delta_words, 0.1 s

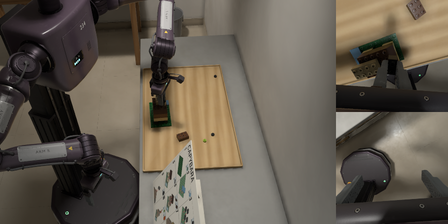R -280 1159 700, 0 100 0, -37 0 -93, 110. L -56 1134 1124, 0 100 0, -34 0 -94, 15. Base. Camera 1286, -2 73 68, 100 3 0

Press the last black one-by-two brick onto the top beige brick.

R away 1 tipaway 0 L left 8 up 13 away 41 ccw 9 tipleft 1 close 15 B500500500
